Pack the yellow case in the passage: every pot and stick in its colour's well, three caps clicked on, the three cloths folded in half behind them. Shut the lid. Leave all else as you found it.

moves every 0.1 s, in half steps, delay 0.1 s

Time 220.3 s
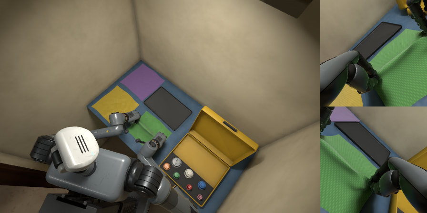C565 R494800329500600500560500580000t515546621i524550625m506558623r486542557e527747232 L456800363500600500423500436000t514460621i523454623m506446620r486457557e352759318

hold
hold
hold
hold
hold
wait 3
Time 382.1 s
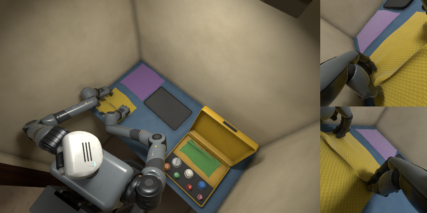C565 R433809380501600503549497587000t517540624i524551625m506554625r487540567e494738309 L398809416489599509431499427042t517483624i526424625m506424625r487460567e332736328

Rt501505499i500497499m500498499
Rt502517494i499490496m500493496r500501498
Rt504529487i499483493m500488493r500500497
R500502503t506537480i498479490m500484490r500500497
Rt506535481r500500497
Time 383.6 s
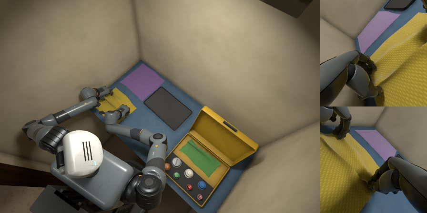C565 R433807381501600502549498587000t515545623i524551625m506549623r487542557e495738309 L398808416490599510431500427044t517482624i527418625m506424625r487460567e332735327

R497500500r500501499 Lt501489498i499507499m500505498r500500497
Lt500502500i500505500m500499500r500500499
R500500500t501497500i500500499m500503501r500499503 Lr500500501
Rt506533481i498479490m500486491r500499502
Ri498479490m500486491r500500501 Lt500499501i500503500m500502501
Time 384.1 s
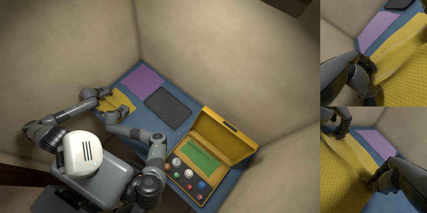C565 R433807381501600502549498587000t516544623i524552625m506549623r487542558e494738309 L398808416490599510431500427040t517481623i526424625m506425624r487460566e332735327

R500496500497500500500t506534482r500501499e503488508 L501496498501500498500t500495500i499506499m500505500
R500492500r500501498e505482512 L500494497t500495500i499506500m500505500
R500488500e508482512 L495496496t500495500i500505500m500505500
R501488498e506484511 L494498495t500497500i500501500m500502500
R500488500499500502500e505488507 L497498495t501488497i500505499m500506498r500500498
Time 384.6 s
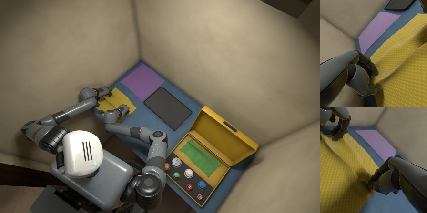C565 R433805381501600501549499587000t516546623i524551625m506549623r486543557e495735311 L397808416491599510431501427028t517476624i526430625m506431625r487460566e331735327

R500490500t501498500i500499499m500502501r500500501 L497498495t500498500i500501500m500502500r500500501
R502492501r500499504 L495500496t500493498i500505499m500504499r500500499
R502492501t502503499i500497498m500499500r500498506 L495500496t499505501i500499500m500498501r500500501
R500494500t503522491i499488495m500491496r500499504
Rt504527488i499485494m500489494r500500501 Li500498501
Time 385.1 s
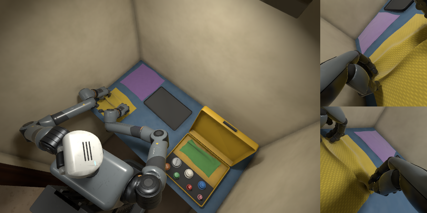C565 R433803381500600501549500587000t516544623i524552625m506549624r487541562e496733312 L396808415491599511431501427022t517472623i525433624m506433624r487460566e330734325

Rt503518492i499489496m500493496r500501498
Rt502508496i499493497m500497498
Rt502507497r500499500
Rt503516494i499489496m500494497r500499501
Rt504528486i499484492m500489493r500500499
Rt504523490i499486494m500491495
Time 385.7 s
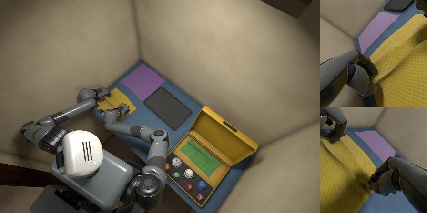C565 R433803381500600501549500587000t516546623i524552625m506548623r487541560e496733312 L396807415491599511431501427025t516474623i525432625m506432625r487460567e330734325

Rt503514494i499490496m500495497
Rt503517492i499488495m500493496
Rt503516494i499489496m500494497
Rt503517492i499488495m500493496
Rt503516493m500494497
Rt502513495i499490496m500495498r500500501
Rt503516493i499489495m500494496
Rt502515494i499489496m500494497
hold
Rt503517493m500494497
Rt502512495i499491496m500496497
Rt502510496i499492497m500496498
Rt502512495i499491496r500500501
Rt503517493i499488496m500493497
Rt502516493i499489495m500494496r500500499
Rt502513495i499490496m500495497r500500499
Rt502511496i499491497m500496498
Rt503517493i499488496m500494497
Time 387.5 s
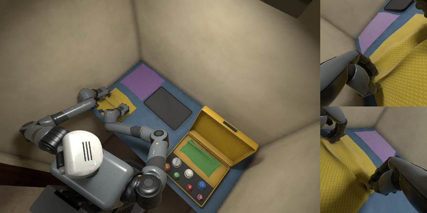C565 R433803381500600501549500587000t517545623i524553625m506549623r487542560e496733312 L396808415491599511431501427025t516474623i525432625m506432625r487460567e330734325

Rt502514495i499490496m500495498
Rt501508497i499493497m500498499r500500501
Rt501505498i500494497m500499499
Rt501506498r500499502
Rt502513495i499490496m500495497
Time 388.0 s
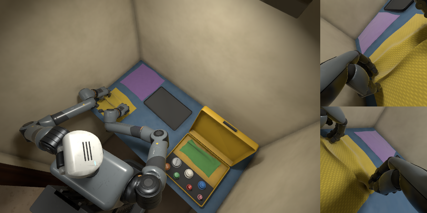C565 R433803381500600501549500587000t517544623i524553625m506549624r487541561e496733312 L396808415491599511431501427025t516474623i525432625m506432625r487460567e330734325

Rt503520491i499487495m500492495r500500499
Rm500492496
Rt503517492m500493496
Rt503516493i499487495
Ri499488495m500494497
Ri499487495m500493497
Ri499488495m500494497
Rt502514494i499489496m500495497
Rt502512495i499490496
Rt502513495i499489496
Rt502515494i499488495m500494497
hold
Rt502513495i499490496m500495498
Rt502512495m500496497
Rt502511496i499491497m500496498
Rr500500501
Rt502513495i499490496m500495498
Rt501509497i499492497m500497499
Rt501507497i499493497m500498499
hold
Rr500500501
Rt502516493i499489495m500494496
Rt503520491i499487494m500492495r500500499
Rt503522490i499485494m500491495
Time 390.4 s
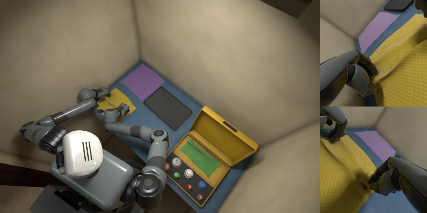C565 R433803381500600501549500587000t517546622i524553625m506548623r487541561e496733312 L396808415491599511431501427025t516474623i525432625m506432625r487460567e330734325

Rt504525487i499483493m500490494r500501497
Rt504522490i499484494m500491495
Rt503516493i499487495m500494496
Rt502514494i499488495m500495497
Rt502511496i499490496m500496498r500499501
Rt502513494i499489495m500495497
Rt502513495i499489496
Rt502514494m500495497r500500501
Rt503518492i499487495m500493496
Rt502515494i499488495m500495497
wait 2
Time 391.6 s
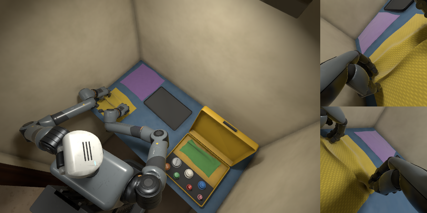C565 R433803381500600501549500587000t517546623i524554625m506548623r487541560e496733312 L396808415491599511431501427025t516474623i525432625m506432625r487460567e330734325

Rt502513495i499489496
hold
Ri499490496m500496498
Rt502511495
Rm500497498
Rt502512495m500496498
Rt503519491i499486494m500493495
Rt503521490i499485494m500491495r500500499
Rt503522490
Rt504523489i499484493m500491495r500501498
Rt503519491i499486494m500493496
Rt502514494i499489495m500495497r500501500
Rt502515493i499488495r500499501
Rt503517493m500494497
Rt503519491i499486494m500492496
hold
Rt502516493i499487495m500494496
Rt502515493i499488495
hold
Rt503517492i499486494m500493496
Rt503521490i499485493m500491495
Ri499484494r500501499
R500502500499500502500t503518492i499487495m500494496r500501500 Lt501505500i500495500m500495500
R500506503496500502500t501501498i500500498m500506500r500499503 L503498503499500502500t501509500i501491500m500491500
R499508504496500502500t500479502i501514500m500521502r500498506 L506498505497500503500
R498508506496500502500t501476502i502518500m500524502r500499507 L508498507497500503500m500496500
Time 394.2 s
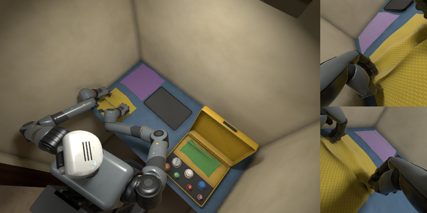C565 R433804381499600499549501587000t517547622i524555625m506549623r487542560e496733312 L396807415490599510431501427034t517478623i526428625m506427625r487460567e330734326

R499508504t500473502i501516500m500519501 L506498505496500502500i500499500
R499504502499500502500i501511499m500511500r500500502
L500498500500500500500
hold
hold
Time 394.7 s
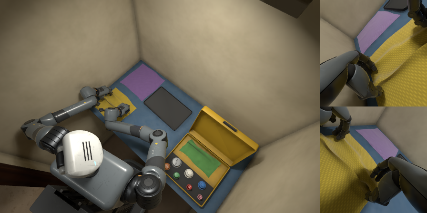C565 R432805382498600497549504587041t517518624i526575624m506576625r487540567e495733312 L397807416489599508431498427042t517483623i526423625m506424625r487460567e331734328

hold
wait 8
R500502500 L500502500
R500506500 L500504500
R500508500 L500504500
R500510500 L500504500
